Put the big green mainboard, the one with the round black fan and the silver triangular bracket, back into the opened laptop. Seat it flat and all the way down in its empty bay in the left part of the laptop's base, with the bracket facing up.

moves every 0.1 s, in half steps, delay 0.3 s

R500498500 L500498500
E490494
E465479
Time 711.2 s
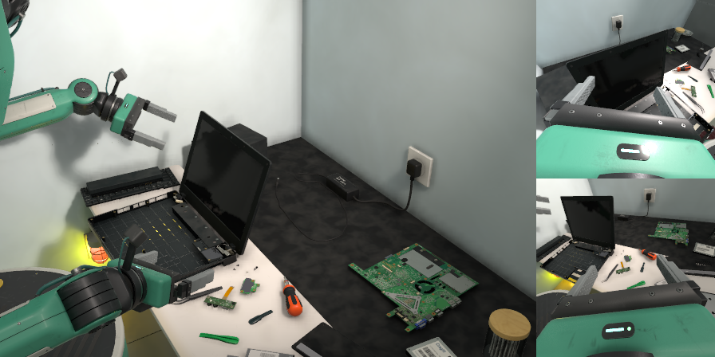C531 R463666453547538580587495450110e353660370 L440664577590543495489512401110e312644530

E433461
E408446
E400442
E414450
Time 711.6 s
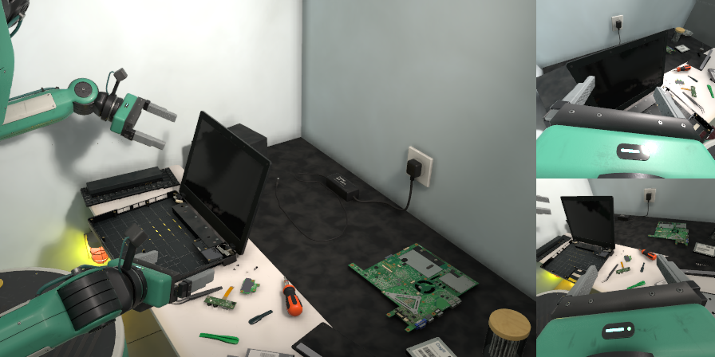C531 R463666453547538580587495450110e354660370 L440664577590543495489512401110e312644530

L498500499 E445468
hold
R498500500
hold
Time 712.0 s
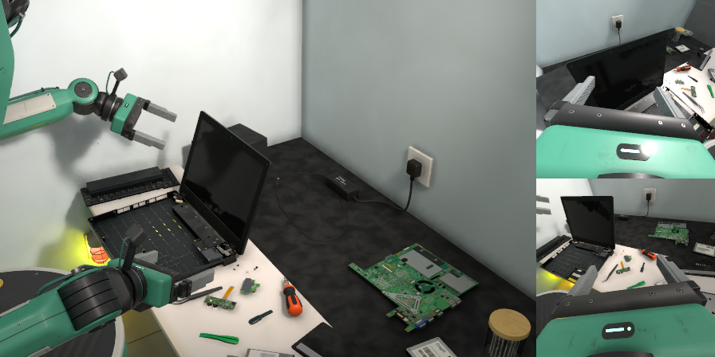C531 R463666453547538580587495450110e354660370 L440664577590543495489512401110e312644530

hold
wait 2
L515492492502500500497
L533484483504502503490
L555474472506504503500
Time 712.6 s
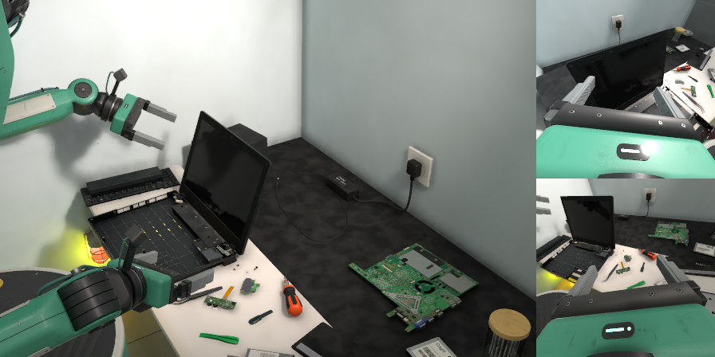C531 R463666453547538580587495450110e353660370 L440664576590543495489512401110e312644530

L570466464508504503493
L579464461509504505500
L583464458509506505492
L583466456509506505500
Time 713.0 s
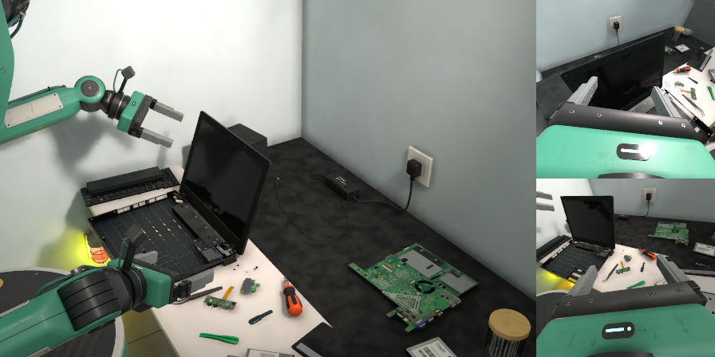C531 R463666453547538580587495450110e353660370 L449660572589544495487516402093e322651531

L583468456509506505492
L585472456511506506500
L588476454511506506492
L588480454511508508500e606520508
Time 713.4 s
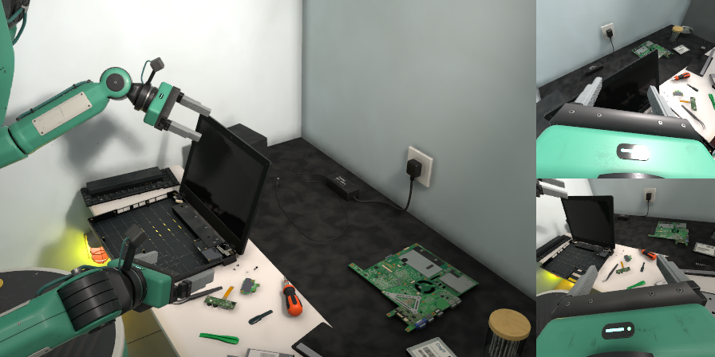C531 R463667453547538580587495450110e353660370 L468653563587549495482522404077e343661532

L588484454511508508492e603512511
L588488454511508506500e602508505
L588490454511508506492e599502499
L586494452511510508500e597496498
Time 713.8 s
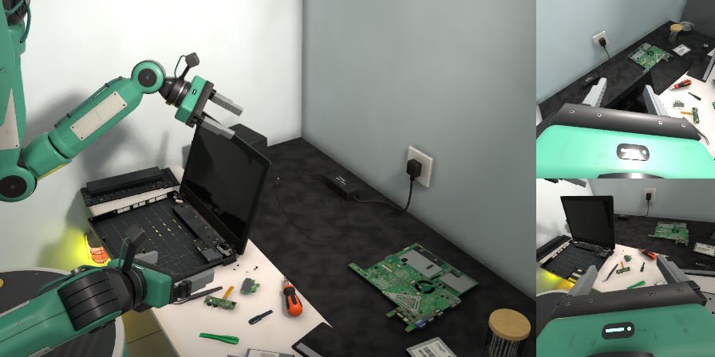C531 R463666453547538580587495450110e353660370 L487648553584554495476529407061e367666533

L586496454511510508493e593490498
L583498458511508506500e587488497
L575500461511508506497e578486495
L555500470507506505500e557488496
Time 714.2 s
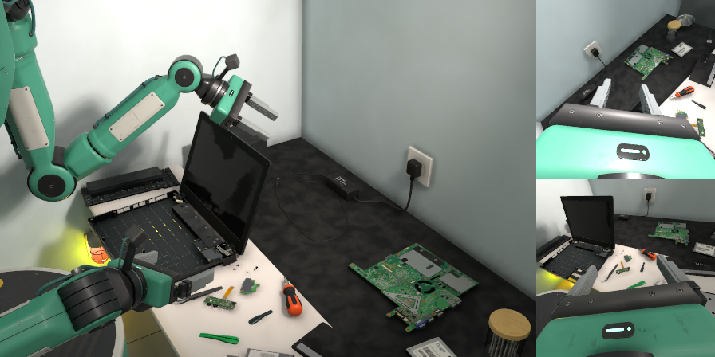C531 R463667453547538580587495450110e353660370 L507647542581559494468535412046e389665533

L535498481506504503500
L516498490
hold
hold
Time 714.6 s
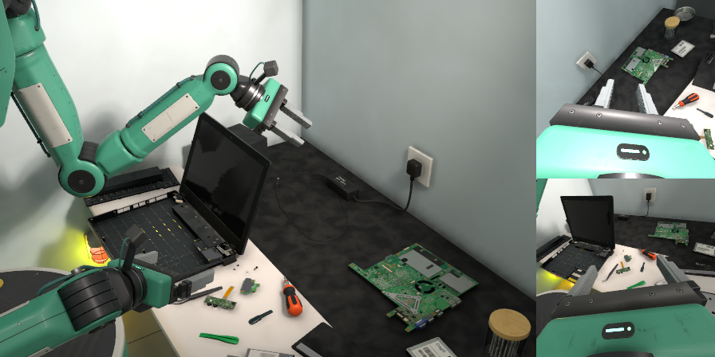C531 R463667453547538580587495450110e353660370 L522648535578563494462540416043e402662532

hold
hold
hold
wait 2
L500498502
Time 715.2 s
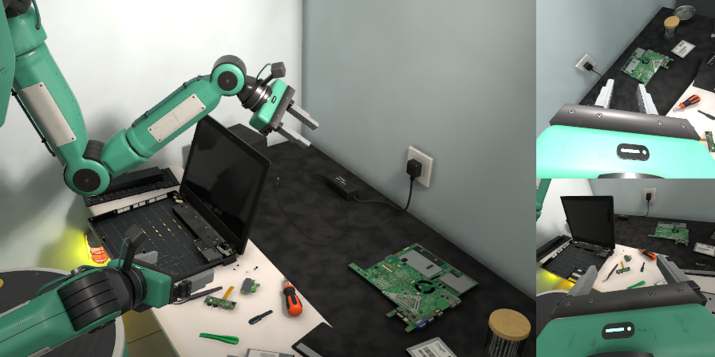C531 R463667453547538580587495450110e353660370 L523648534578563494461540417043e403662532

L508500503
L523506508502500500500e522494489
L541514512504498503500e535488479
L557518513505496505500e549482473
L569522510507498505500e559478468
L578528506509500505500e568472462
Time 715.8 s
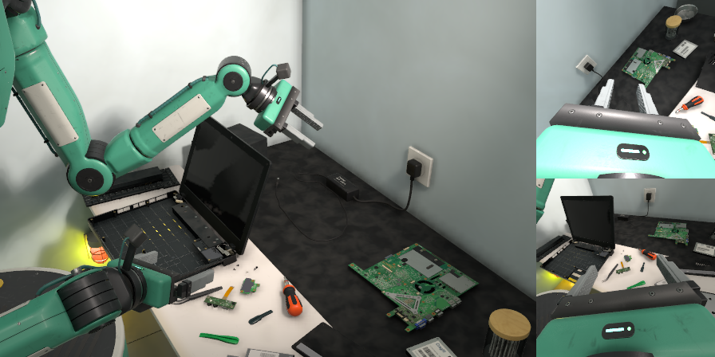C531 R463667453547538580587495450110e353660370 L529650536577564495461541417043e407661530

L583530496509500507500e573464456
L586528482509504507500e578454455
L586526468511508510500e578448453
L582522454511512510500e576444453
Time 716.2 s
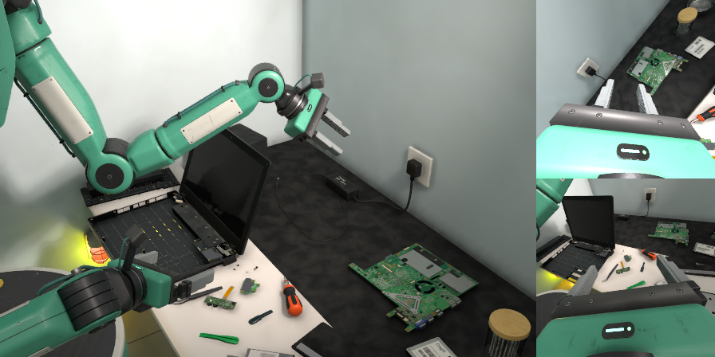C531 R463667453547538580587495450110e353660370 L546656537574568500460544420043e421655522

L575516443511514508500e570440454
L565510431511516508500e561440457
L555504427509518507500e555442460
L545500428509518505500e545446466
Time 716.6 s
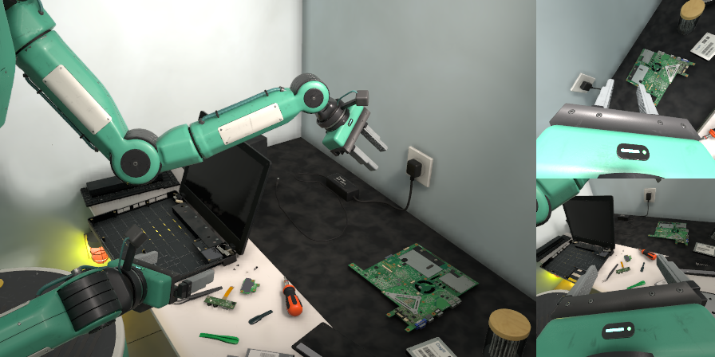C531 R463667453547538580587495450110e353660370 L564662528569573499450546427043e437643512

L534496434508516503500e534454473
L524494447506514503500e525462480
L514496464504510503500e518474487
L507496483
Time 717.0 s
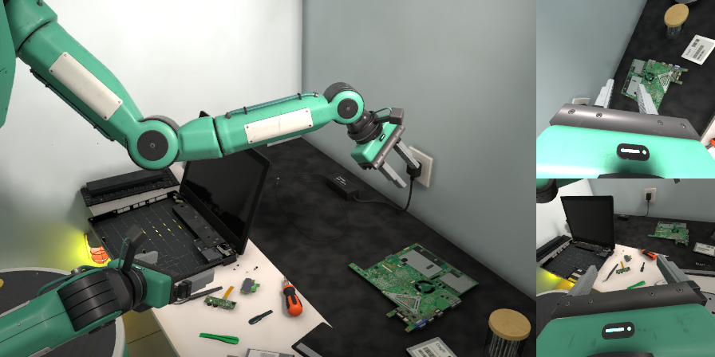C531 R463666452547538580587495450110e353660370 L574663512565576495439548437043e447631504

hold
hold
hold
hold
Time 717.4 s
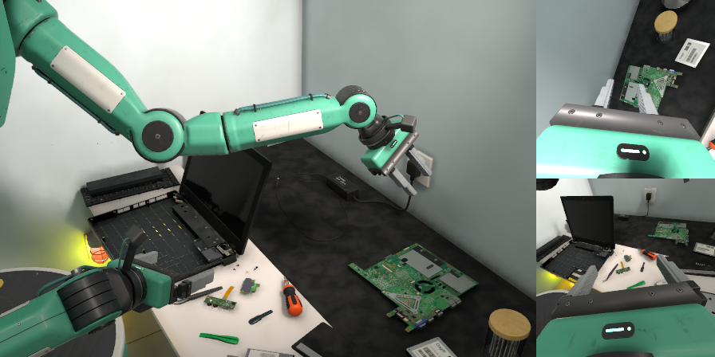C531 R463667452547538580587495450110e353660370 L577663507564577494435549441043e450628502

L498502502
R500496500e504508501 L498506502e502508502
Re506516501 L498510502e502514502
Re506520501 L500514500e502518500
Re508522499 L500518500e502520500
Re508526499 L498522500e502524500
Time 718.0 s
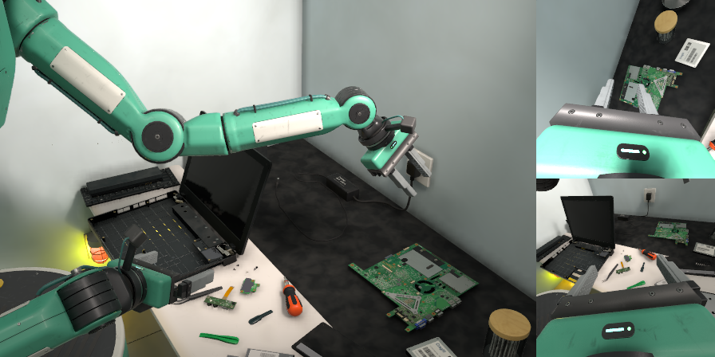C531 R463666452547538580587495450110e354662370 L576664507564577494436549441043e449630503

Re510528500 L498526500e502528502
Re512532502 L498530500e502530502
Re512536502 L500532502e502534500
R498496502e514538500 L500534502e502536500
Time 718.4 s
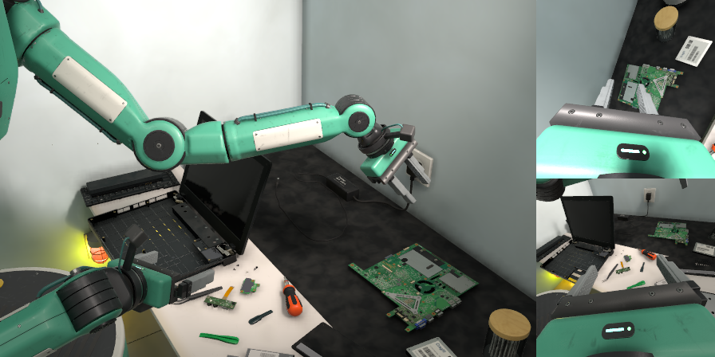C531 R463666452548538580587495450110e355667370 L577669507564577494436549441043e449635502

Re518540501 L498536500e502538502
Re520542501 L498538500e502540502
Re522544501 L498540502e502540500
Re522542501 L500540502e502540500
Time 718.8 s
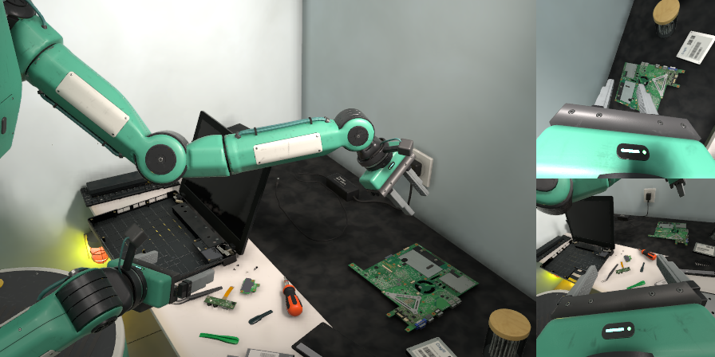C531 R463666452547538580587495450110e358676370 L577677507564577494436549441043e449643503

R500498502e524542502 L500542500e502540502
Re526542504 L498542500e502542502
Re526542504 L498542500e500542502
Re526540502 L498540500e502540502
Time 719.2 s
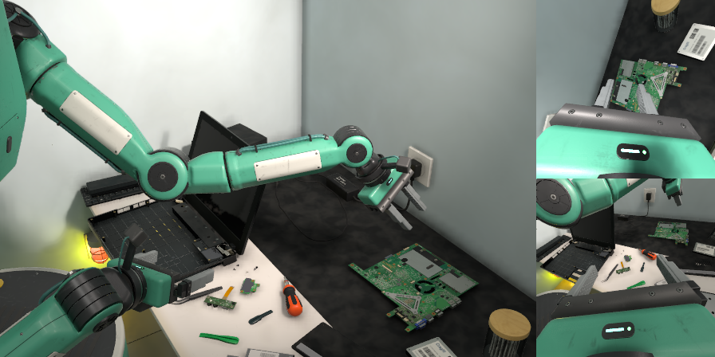C531 R463666452548538580587495450110e362685370 L577687507564577494436549441043e449653502

Re528538502 L500538500e502538502
R500498500e528538502 L500536502e502538500
Re530538502 L500534502e502540500
Re532538503 L498532500e502540500
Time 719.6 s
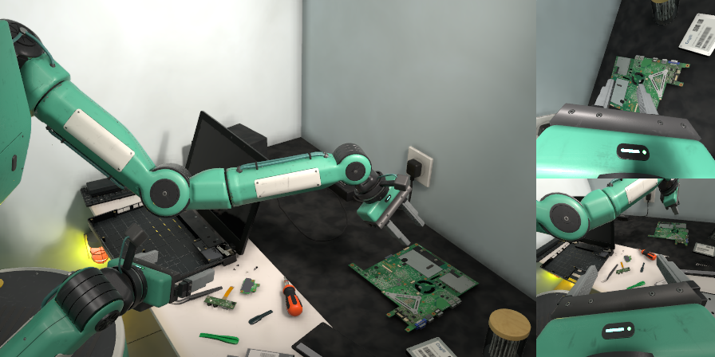C531 R463666453548538579587495450110e367694370 L576697507564577494436549441043e449662503

Re528534502 L498530500e502534500
Re524526502 L498526500e502528500
R500500500e520522501 L500522500e502524502
Re516518502 L500518500e502520502
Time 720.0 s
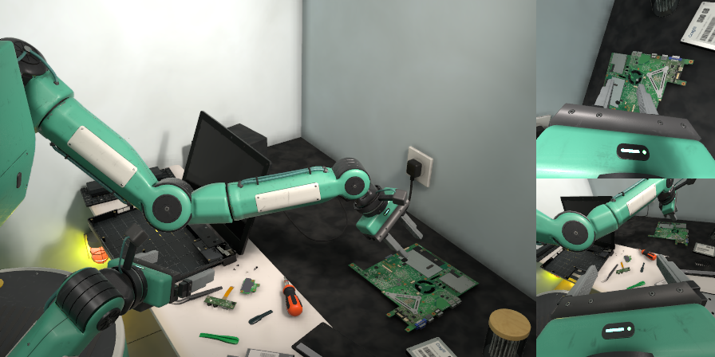C531 R463666452548538580587496450110e374703371 L576705507564577494436549441043e449670502

Re514514502 L500514500e502516502
R498500502 L498510500e500512500
L498508502
hold
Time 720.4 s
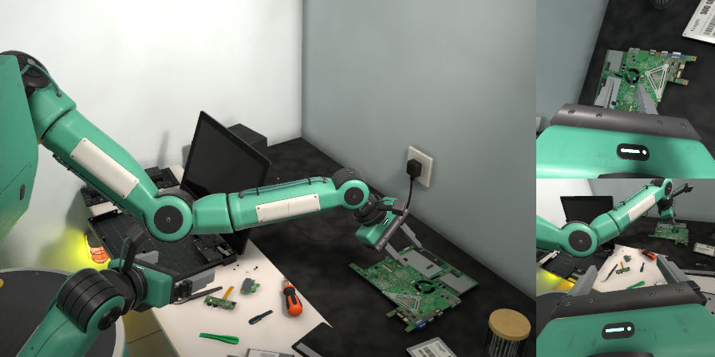C531 R463666452548537579587496450110e377707371 L577710507564577494436549441043e450675503

hold
hold
L503512505500500500460
L507526507500500498460
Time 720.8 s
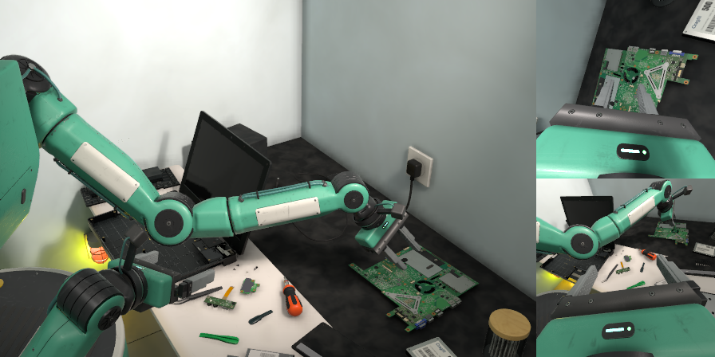C531 R463666452548537580587495450110e378708371 L576711507564577494436549441043e449676502

L509534509502500498463
L509534509
L511532510
L509534509
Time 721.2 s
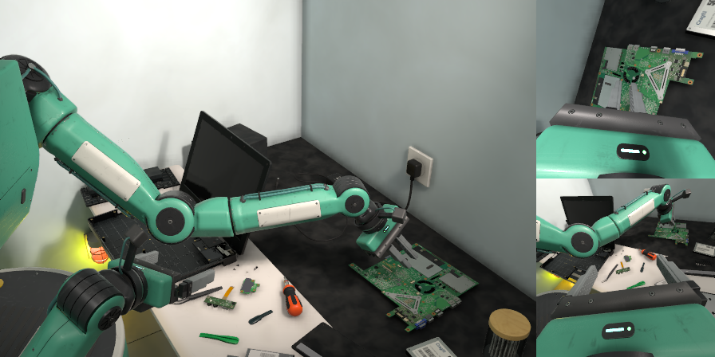C531 R463667452548537580587496450110e378708371 L578716508564577494436549441000e450676504

L507532509
L505530507
L502524502
L500516502
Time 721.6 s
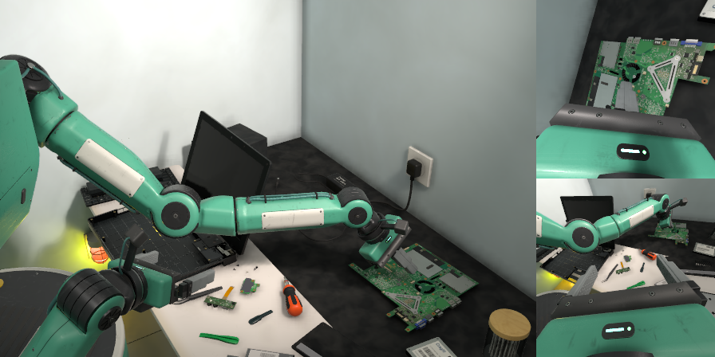C531 R463667452548537580587496450110e378708371 L580724510564577495436550441000e452674508

L500510502
L500508500502500500500
L498504500
L498504500500500500500
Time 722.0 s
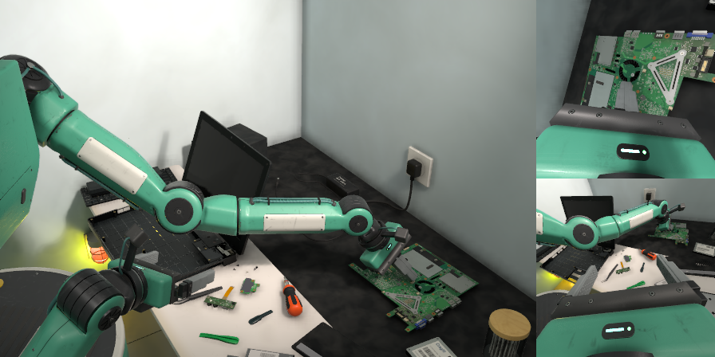C531 R463667452548537580587496450110e378708371 L581728511564576494436550441000e453673510

hold
hold
L482504501500500510500
L464506501501500520500
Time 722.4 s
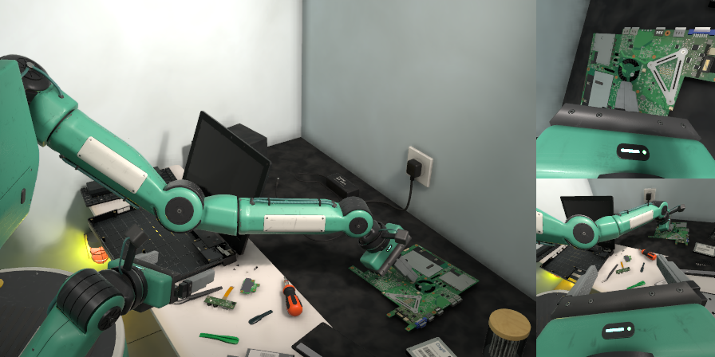C531 R463667452548537580587495450110e378708371 L581729511564576495436550442000e454673510

L447508500502500529500
L437508499503500535500
L432508498503500537500
L431510500502500539500
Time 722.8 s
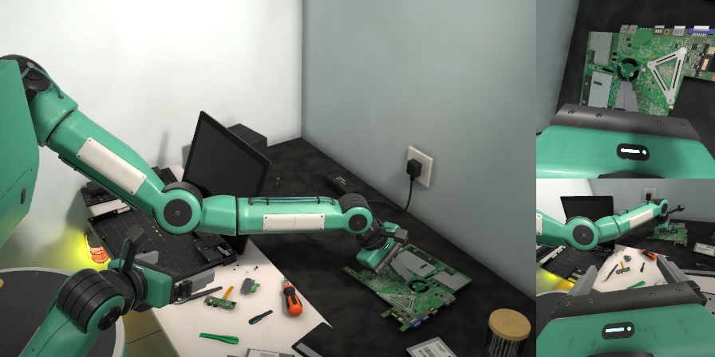C531 R463667452548537580587495450110e378708371 L574729511554584496430542442000e452674508

L433510502502500539500
L435508500503500537500
L447508500504500529500
L462508500503500521500
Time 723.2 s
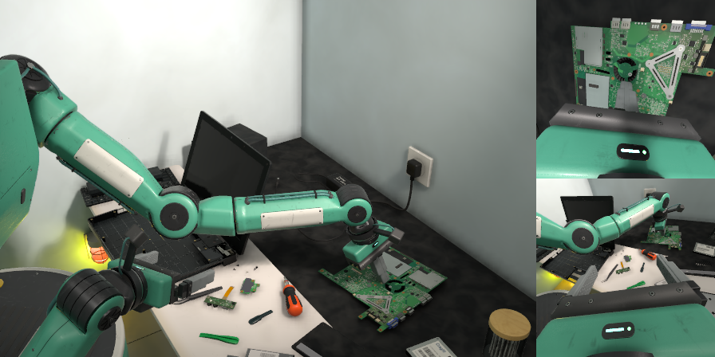C531 R463667452548537580587495450110e378708371 L561729511530595497421523443000e452674506

L476508498500500512500
hold
L494508499
hold
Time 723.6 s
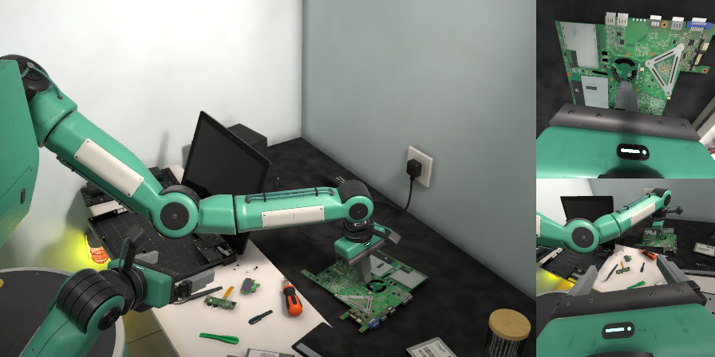C531 R463667452548537580587495450110e378708371 L553730511515599499419512443000e452674505

L496506499
L496494499
L494476499501500504527
L494456497502500510500
L497446495501500518500
L496460497501500518500
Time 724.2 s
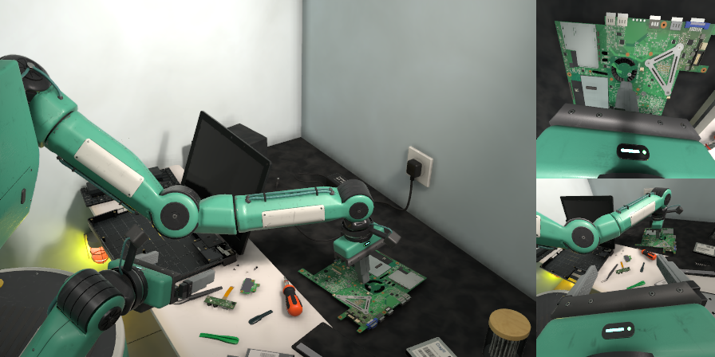C531 R463667452548538580587496450110e378708371 L552728511513599499419510443000e452673505

L496478499502500514500
L498490500
L498494500500500502500
L498498500
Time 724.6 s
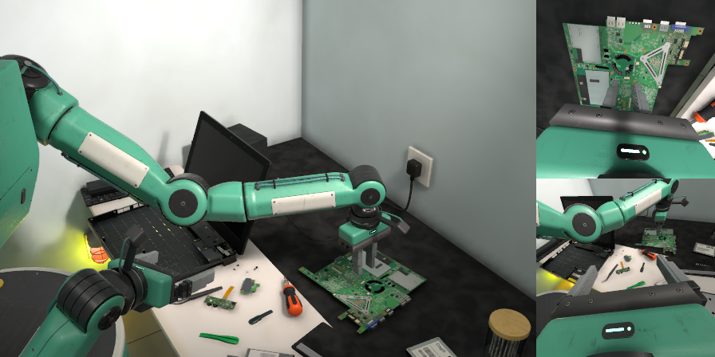C531 R463667452548537580587496450110e378708371 L552720510501600500418501443027e458665506

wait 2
L500514500500492500500
L500530500500484500500
L498538500500486500500
L498538498500492498500
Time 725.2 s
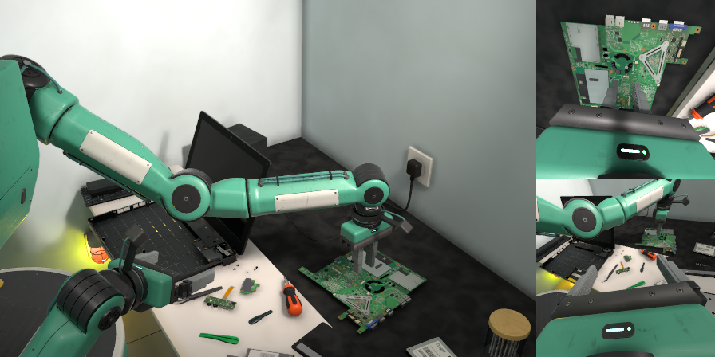C531 R463667452548537580587496450110e378708371 L552720510500600500418500442027e459664507

L498530500
L498518500498498500500
L500510500
L500506502500500500500
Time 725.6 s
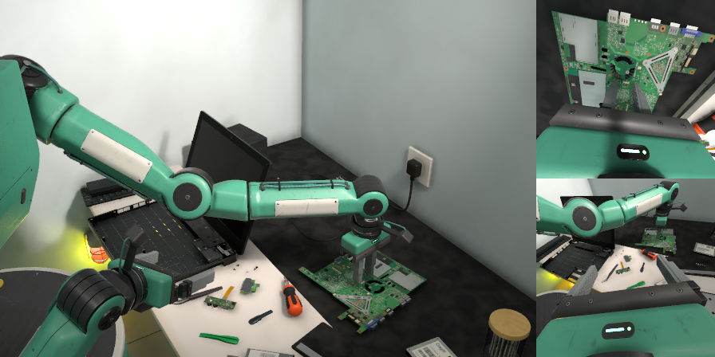C531 R463667452548537580587496450110e378708371 L552728510500600501424501435027e459665508

L498506502
hold
L498506502500500500473
hold
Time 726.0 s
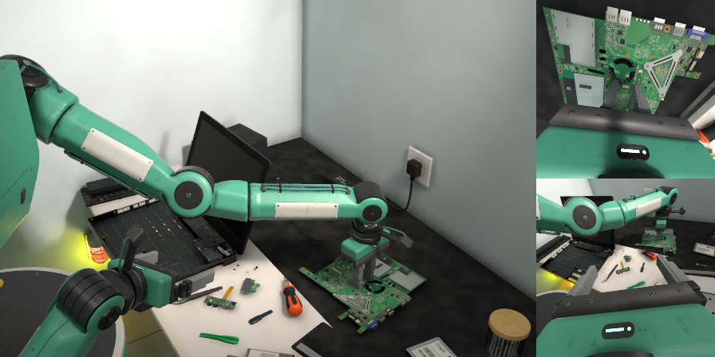C531 R463666452548537580587495450110e378707371 L552730510500600500424500435027e460664509

hold
hold
hold
hold
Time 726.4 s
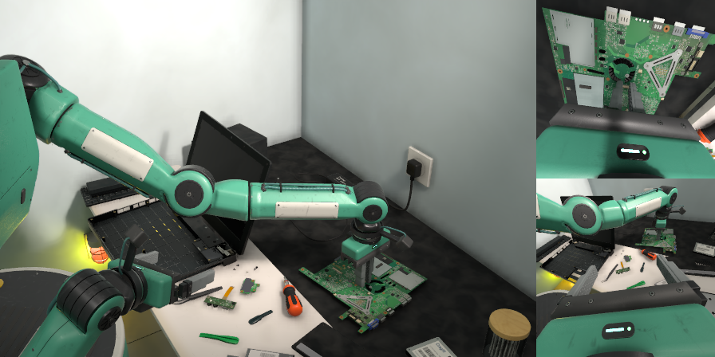C531 R463667452548537580587495450110e378708371 L552730510500600500424500435011e460664509

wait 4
R500496500
R500492500 L496500499
R498486502e502488500 L496492499e500490502
R498478502e498478500 L498482500e501478504
R498472500e498470500 L500470502e501468504
R498468500e498466500 L500462502e502464502
R500462500e500462500 L500454500e502460500
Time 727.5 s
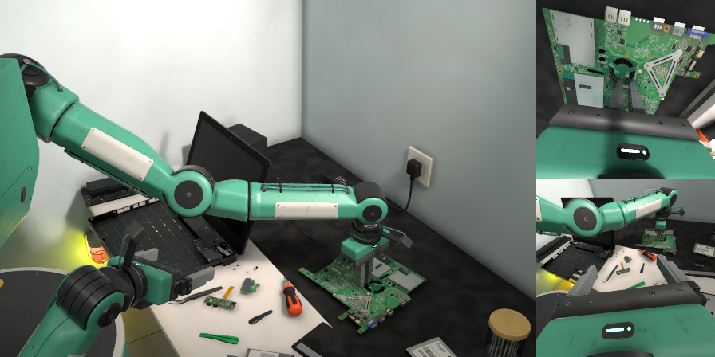C531 R463664453548537580587496450110e379705371 L552729510500600500424500435011e459662509

R500456500e504460501 L500448500e502458500
R498450500e508458501 L498446500e500458498
R498450502e508458501 L498448502e500458500
R498458502e502460500 L498454500e502458502
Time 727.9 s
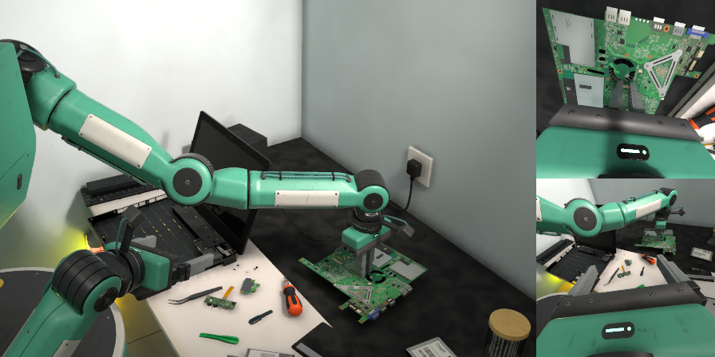C531 R463655452548537580587496450110e379697371 L552720510500600500424500435011e459654509

R498462500e498462500 L498458500e504458503
R498462500e498462500 L498458500e502458502
R500460500e500460500 L500456502e502456502
R500460500e502460500 L500456502e502456502
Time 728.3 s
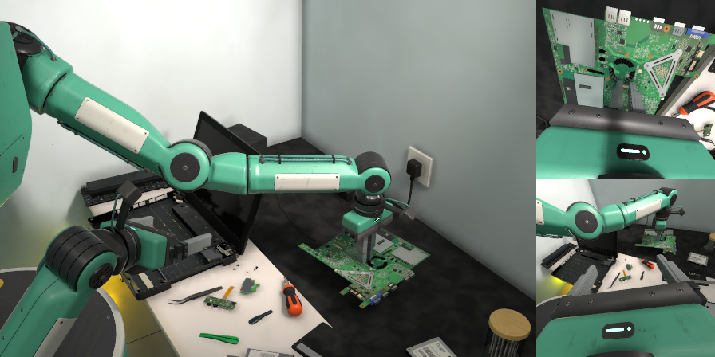C531 R463646452548537580587496450110e380688371 L552711510500600500424500435011e459646509

R498460500e500460500 L498458500e502458502
R498458502e500460500 L498456500e502458502
R498460502e500460500 L498456500e502456502
R498458500e502460500 L498454500e502456502
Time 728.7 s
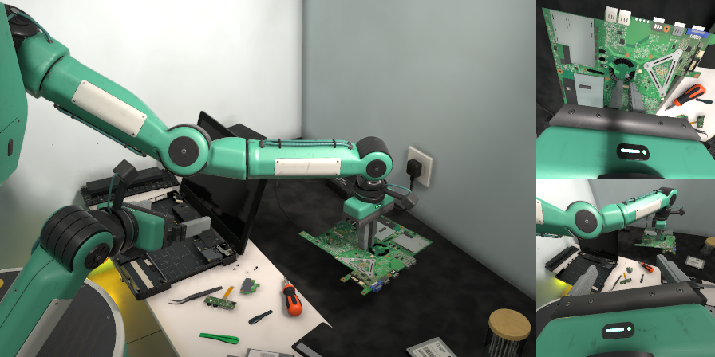C531 R463637452548537580587496450110e380680371 L552702510500600500424500435011e459637509

R498458500e502460500 L498456500e502456502
R498460500e500460500 L498458500e504456503
R500462502e500460500 L498458500e504456503
R500460500e500460500 L498456502e504456503
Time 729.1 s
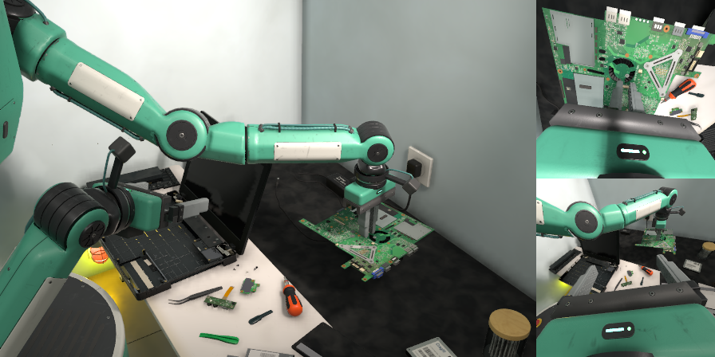C531 R463628452548537580587496450110e380671371 L552693510500600500424500435011e459628508

R498460500e500460502 L498456502e504456503
R498456500e502460500 L498454500e504456503
R498456502e504460501 L498454500e504456503
R498458502e502460500 L500454500e504456503
